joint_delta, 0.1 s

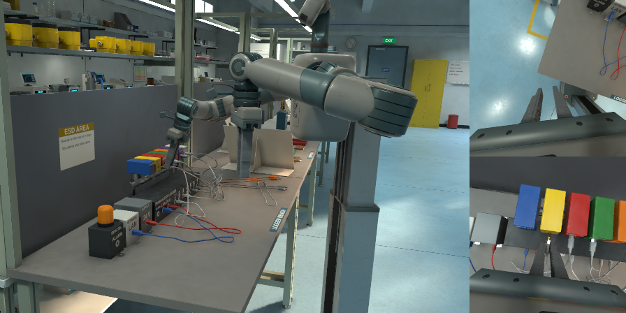R joints 63 34 -74 113 52 -99 88, 606 -161 1002, 30 -9 -95, -29 -96 0, 13. L joints 128 99 -116 134 -86 103 -132, 334 497 1149, 0 0 -100, 20 -98 0, 27. Torso joints 852. Base. Camera 392 1532 1405, -3 -98 -21, -100 3 4

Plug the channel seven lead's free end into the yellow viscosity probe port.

R504499503479500511482487 B500500500
